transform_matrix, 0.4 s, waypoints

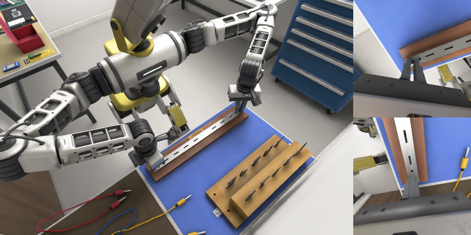R 315 -154 780, 1 0 -100, 100 7 1, 0. L 309 266 777, 1 0 -100, -57 -83 0, 9. Base. Camera 631 -213 1439, -53 29 -79, 56 82 -7
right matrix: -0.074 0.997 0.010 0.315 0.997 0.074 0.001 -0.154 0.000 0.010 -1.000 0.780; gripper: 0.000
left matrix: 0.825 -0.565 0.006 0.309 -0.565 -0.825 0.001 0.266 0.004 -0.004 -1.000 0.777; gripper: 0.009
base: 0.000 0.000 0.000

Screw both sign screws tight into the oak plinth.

right matrix: -0.076 0.997 0.003 0.313 0.997 0.076 -0.001 -0.154 -0.001 0.002 -1.000 0.777; gripper: 0.009
left matrix: 0.828 -0.560 -0.002 0.309 -0.560 -0.828 -0.002 0.266 0.000 0.003 -1.000 0.773; gripper: 0.000
